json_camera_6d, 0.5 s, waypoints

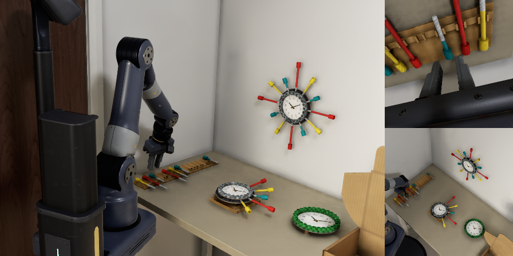R -149 144 1920, -24 83 50, -71 20 -67, 24. Camera 1607, 4 -95 -31
{"arm": {"position": [-0.149, 0.144, 1.920], "rotation": [0.658, 0.523, -0.542, -0.712, 0.198, -0.673], "gripper": 0.024}}

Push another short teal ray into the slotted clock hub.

{"arm": {"position": [-0.158, 0.178, 1.941], "rotation": [0.658, 0.523, -0.542, -0.712, 0.198, -0.673], "gripper": 0.024}}
